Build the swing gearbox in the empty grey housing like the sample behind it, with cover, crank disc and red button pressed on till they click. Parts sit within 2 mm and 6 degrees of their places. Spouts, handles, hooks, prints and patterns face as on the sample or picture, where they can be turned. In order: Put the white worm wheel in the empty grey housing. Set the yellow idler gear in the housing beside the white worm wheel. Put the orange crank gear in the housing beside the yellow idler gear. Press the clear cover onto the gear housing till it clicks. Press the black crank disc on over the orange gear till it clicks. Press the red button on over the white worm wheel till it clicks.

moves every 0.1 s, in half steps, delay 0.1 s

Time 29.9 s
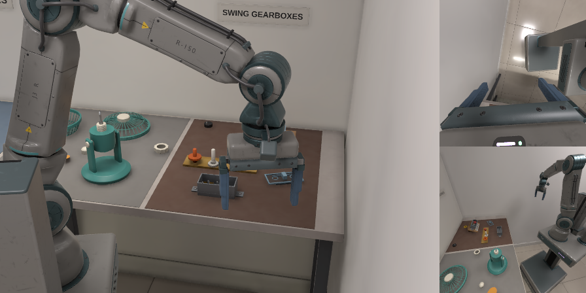C529 R519637444499600499400499490110e438554469

hold
B500500496
B500500485
B500500469
B500500453
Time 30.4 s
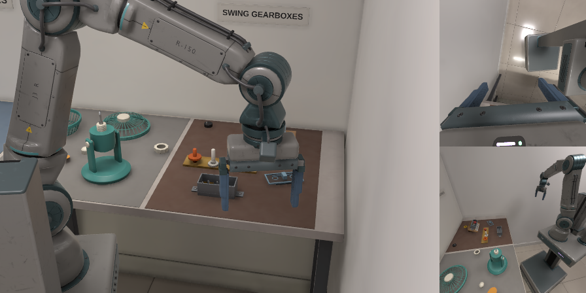C529 R519637442499600499400499492110e438554469

R499500497 B500500441
B500500431
B500500424
B500500420
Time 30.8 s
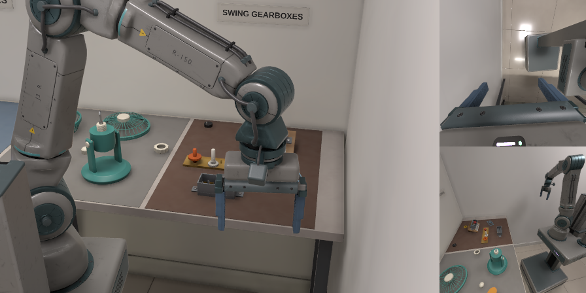C529 R517637425499600500400499509110e441554465

B500500420
B500500423
B500500430
B500500439
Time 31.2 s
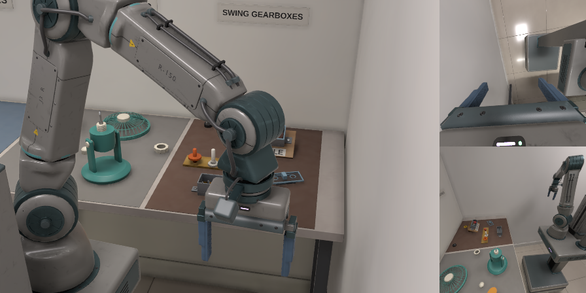C529 R510637404499600500405499531110e445554460

B500500452
B500500465
B500500481
R502500502 B503500495
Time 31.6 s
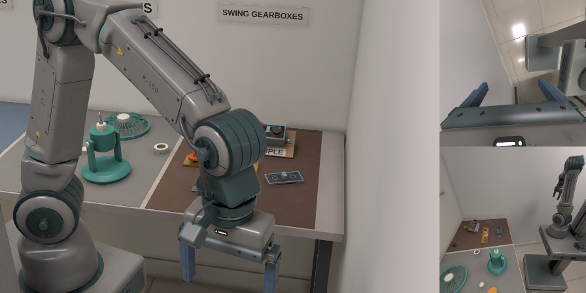C529 R503637392499600500410499543110e446554455

B512500506
B524500513
B538501519
B549501524
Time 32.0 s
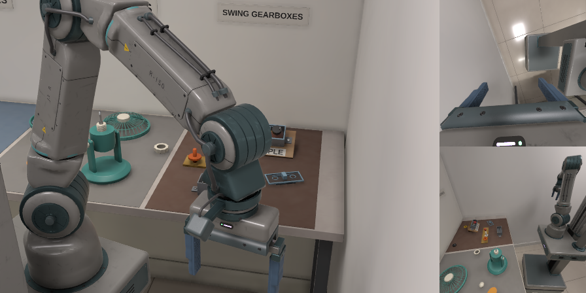C529 R507637399499600500409499541110e448554459

B559502527
B565502528
B569502529
B569502528
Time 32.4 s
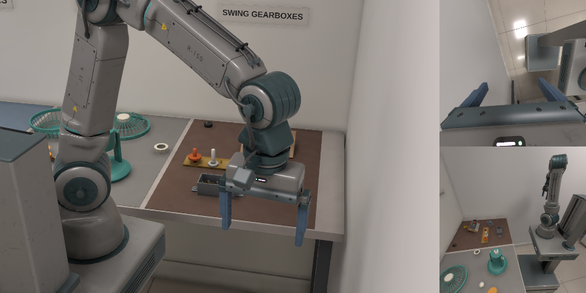C529 R520637428499600500406499534110e456554482

B566502528
B561502527
B553501523
B543501518
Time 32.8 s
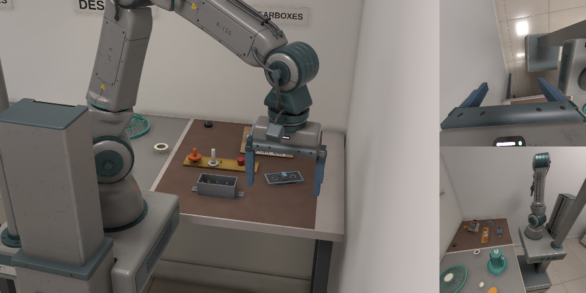C529 R531637461499600500404499527110e464554510

B531501513
B518500508
hold
hold
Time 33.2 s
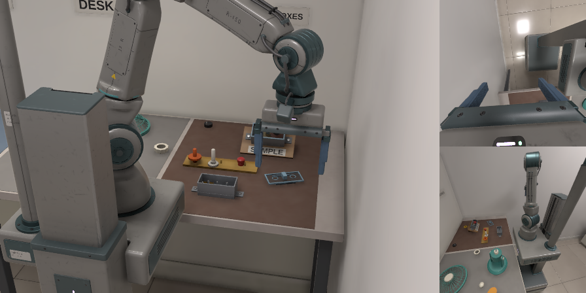C529 R535637475499600499403499523110e467554525

hold
hold
hold
hold
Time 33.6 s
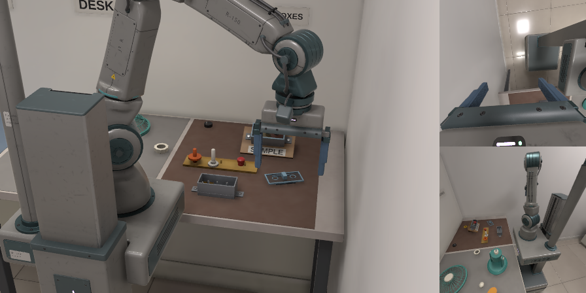C529 R535637474499600500403499524110e467554524

R497502510500502500460 B500500500
R494506521500504500460
R489512543500508500460
R483518562500512500462
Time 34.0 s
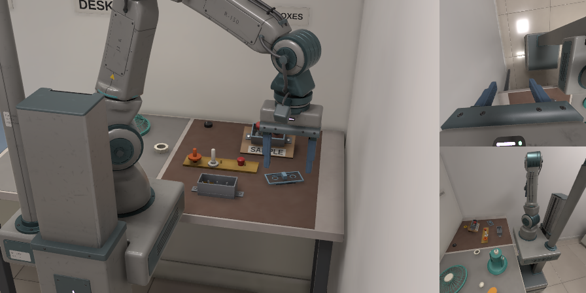C529 R534638477499600500403499525070e465554525

R479522583500518500500
R475526597500524500500
R472530604502528501500
R472530606502530501500
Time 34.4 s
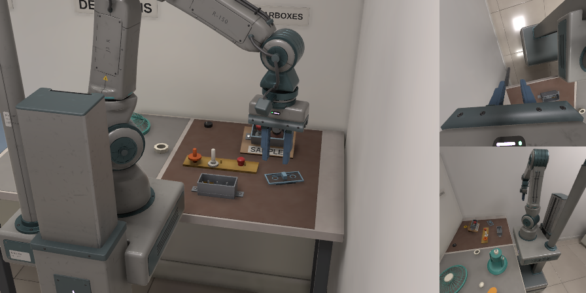C529 R530643494499600499408499538032e455552523

R472530604502532501500
R472530604502534501500
R472532604502536501500
R472532604500536500500
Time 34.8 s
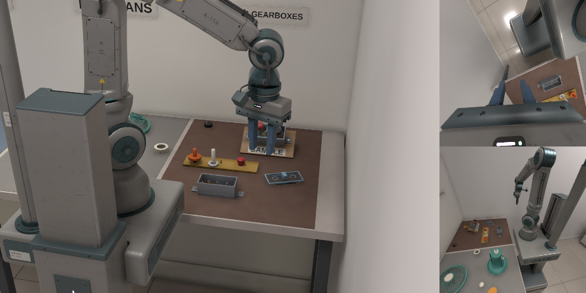C529 R525649516499600500419499558032e447552520

R472532604500538500500
R473532603502538501500
R473534603502540501500
R474534601502540501500
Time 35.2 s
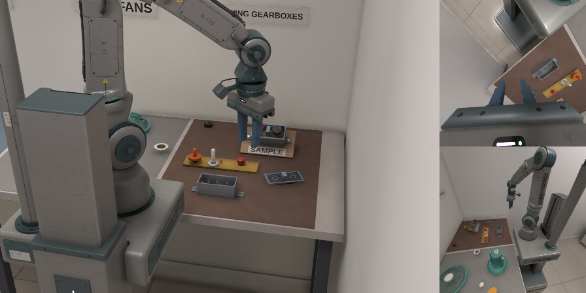C529 R520656537499600500436500577032e446552521

R474534601502538501500
R474534601502538499500
R474536601502540501500
R473536603502540501500
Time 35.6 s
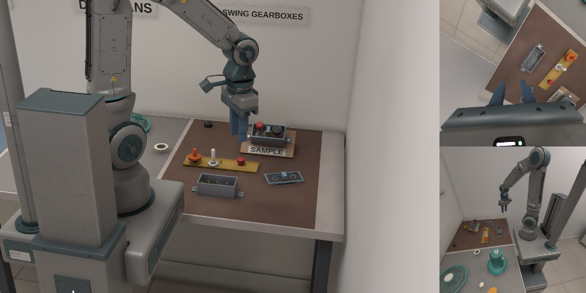C529 R514663557500600500459500591032e449552526

R475538603502538501500
R474538601500536500500
R474540601500536500500
R474542601502534501500
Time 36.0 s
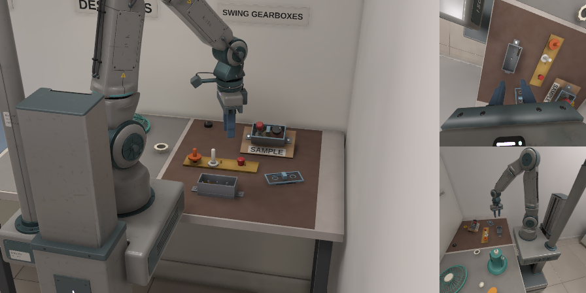C529 R509671578500600499485501599032e455553537

R474546599502532501500
R475548597502530501500
R476550593502528501500
R478552585502524501500
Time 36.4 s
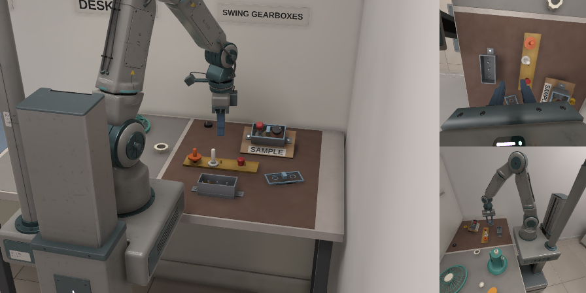C529 R504680598500600500507500600032e461557552

R483550568500518500500
R487546548500514500500
R494534527
R497524511502504499500
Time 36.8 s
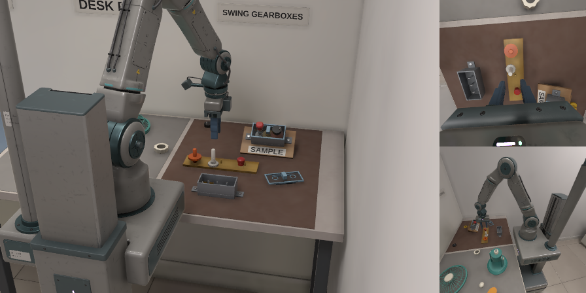C529 R501690611500600499519501598032e464563566

hold
R500504500500502500500
hold
hold
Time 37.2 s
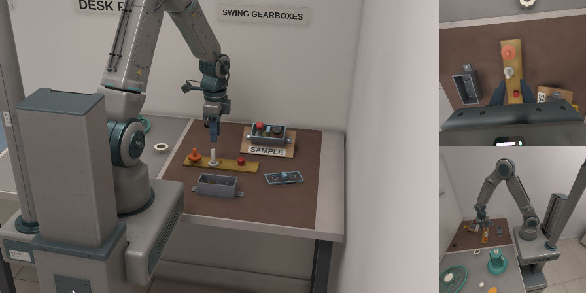C529 R501693611500600500521500598032e464565569

hold
R499508498
R497520495
R493536488
R493548483
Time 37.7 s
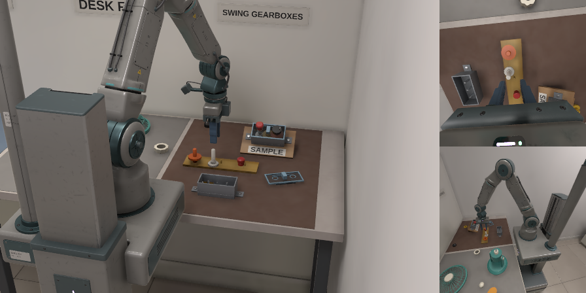C529 R501694611500600500521500598032e465566570

R493550488
R497546495
R500532500
R500520500
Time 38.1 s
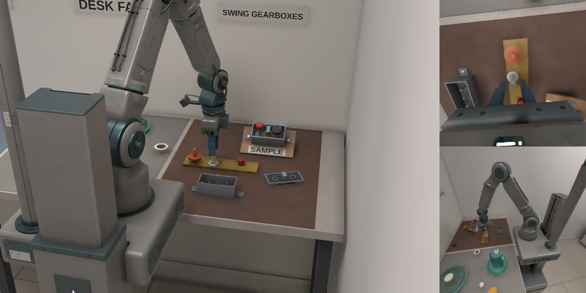C529 R500704609500600500521500598032e468569575

R500508500
hold
hold
hold
hold
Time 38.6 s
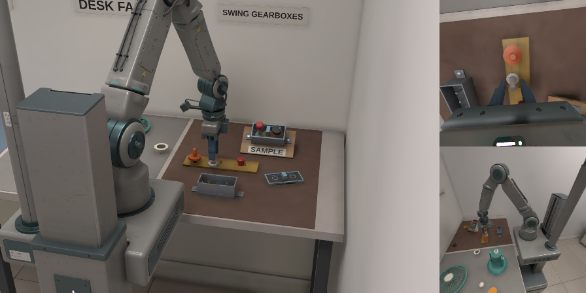C529 R500707608500600500521500598032e470571576

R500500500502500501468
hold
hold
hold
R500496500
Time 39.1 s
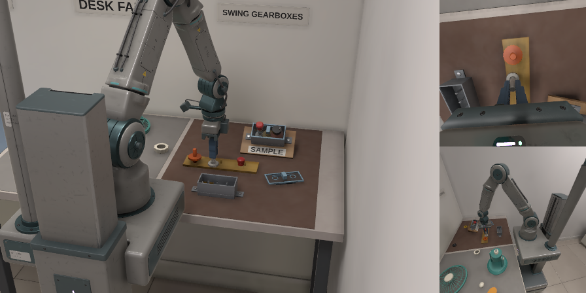C529 R500707608500600501521499598010e470571576

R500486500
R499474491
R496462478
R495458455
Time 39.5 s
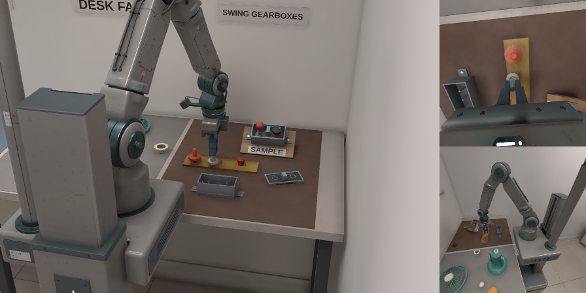C529 R499703608500600501521499598011e469569574

R493462427
R493470408
R490476401498500499500
R491486407
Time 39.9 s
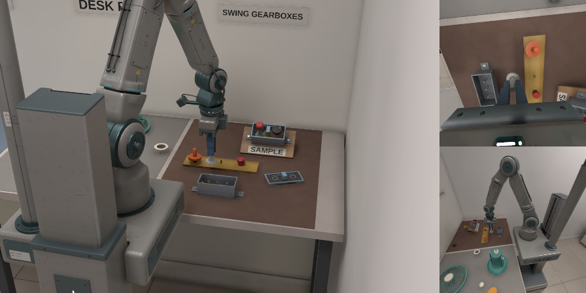C529 R498696593500600501521499598010e465562562

R492494418
R495500436
R498506453
R499510470
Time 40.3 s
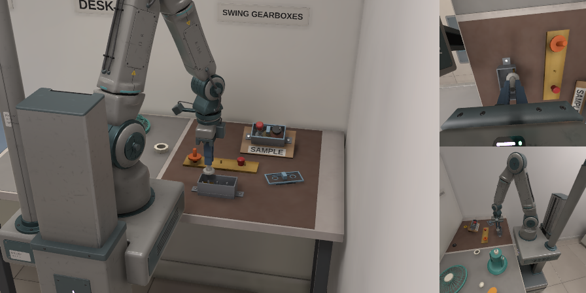C529 R496695577500600501521499598010e463558552

R498510485
R499506496
hold
hold
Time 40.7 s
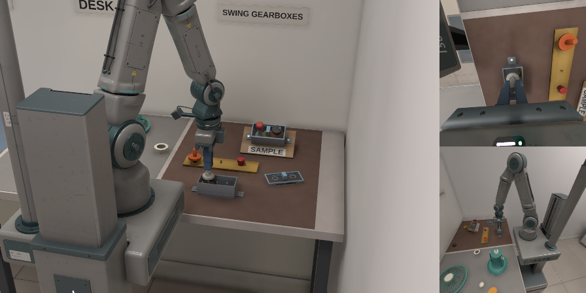C529 R496696574500600500521500598010e464558552

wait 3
R499508502
R497514503
R497516503
R499512502
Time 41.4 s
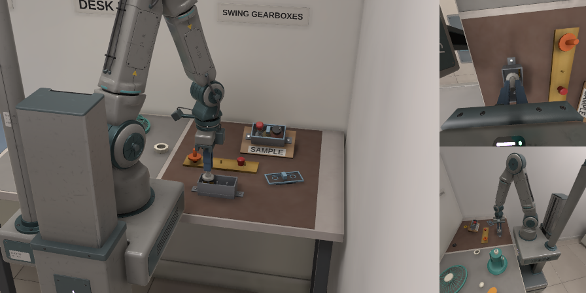C529 R496698575500600500521500598010e465559553

R500512500
R500514500
R500518500
R499522502
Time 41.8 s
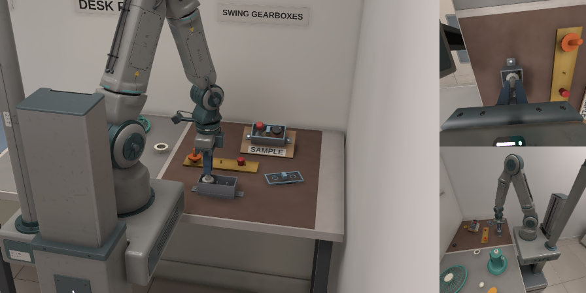C529 R496700575500600500521500598010e467560555

R499520502
R499518502
R499514502
R499512502
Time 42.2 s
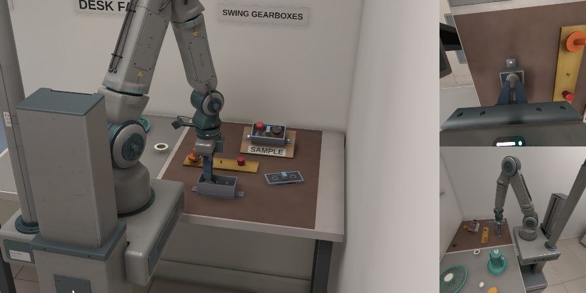C529 R496704575500600500521500598010e471562558

hold
hold
hold
R499502502502500501516
hold
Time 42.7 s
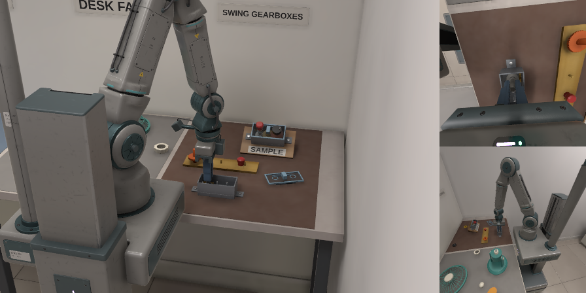C529 R496706575500600500521500598010e472563559

hold
hold
R500494500
R498484499
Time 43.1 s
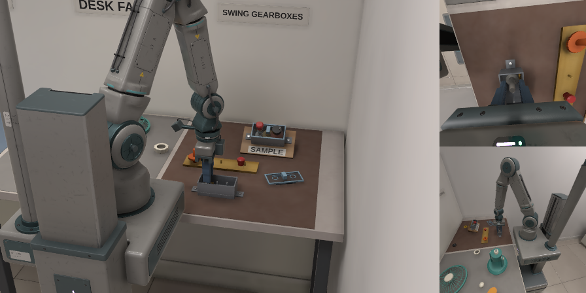C529 R496706575500600501521499598026e473563559

R501466502
R507448511
R522438530
R539440556
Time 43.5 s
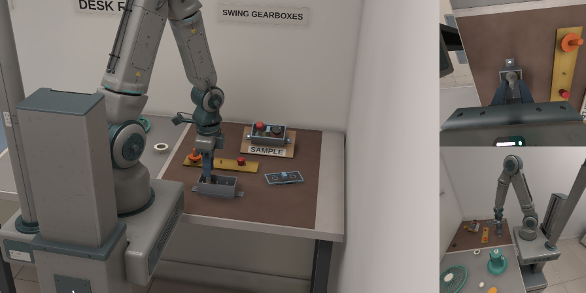C529 R496700576500600501521499598026e467560555

R555450580
R562460590
R564468591
R564474593
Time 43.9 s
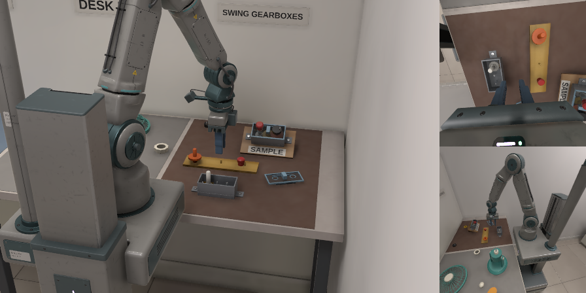C529 R506689590500600501521499598026e465559556

R564478593
R565482595
R566486593
R567490596
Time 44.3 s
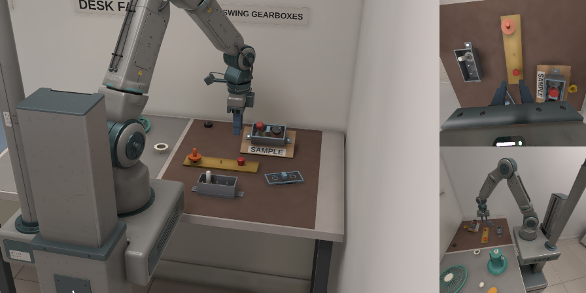C529 R519684608500600500521500598026e470565566

R568494594
R568498594
R566504593
R565510595
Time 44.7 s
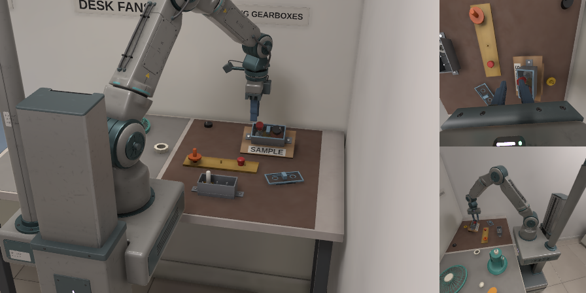C529 R533683627500600500521500598026e478576578

R565520595
R564530593
R560544585
R554558575
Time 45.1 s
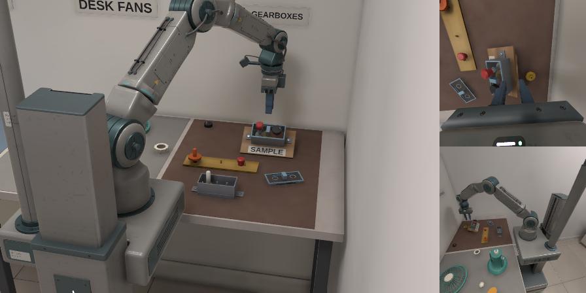C529 R546687646500600500521500598026e487593590

R543566559
R528566540
R513554521
R506538508
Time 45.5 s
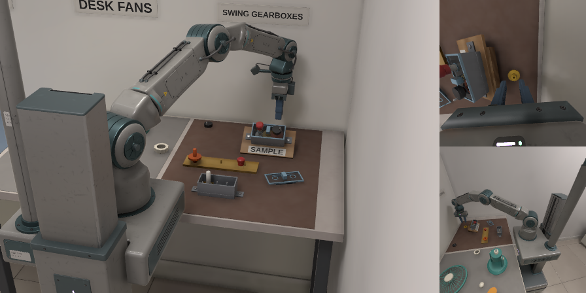C529 R555699658500600500521500598026e496615598

R501520502
R502508501
hold
hold
